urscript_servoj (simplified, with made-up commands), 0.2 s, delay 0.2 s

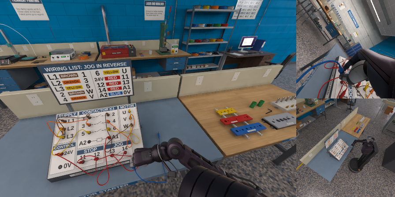R joints -32 36 19 138 81 -53 -58, 318 -169 160, 43 26 -86, 39 81 44, 2, tips 11 29 104, 14 49 106, 5 38 53, -9 36 47, -19 36 42. Torso joints 781. Base. Head -43 35. Camera 113 -63 669, 60 -56 -58, -69 -73 0
servoj([-0.5555, 0.6250, 0.3258, 2.4138, 1.4150, -0.9323, -1.0047])
rq_move(250)
set_thumb([0.011, 0.029, 0.104])
set_index([0.014, 0.049, 0.106])
set_middle([0.005, 0.038, 0.053])
set_ring([-0.009, 0.036, 0.047])
set_little([-0.019, 0.036, 0.042])
set_torso([0.781])
set_base([0.000, 0.000, 0.0000])
set_head([-0.7548, 0.6121])

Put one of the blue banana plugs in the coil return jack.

servoj([-0.1792, 0.5549, 0.0908, 2.3228, 1.2092, -1.0242, -0.4912])
rq_move(255)
set_thumb([0.015, 0.050, 0.096])
set_index([0.018, 0.029, 0.097])
set_little([-0.018, 0.036, 0.042])
set_head([-0.7520, 0.6130])
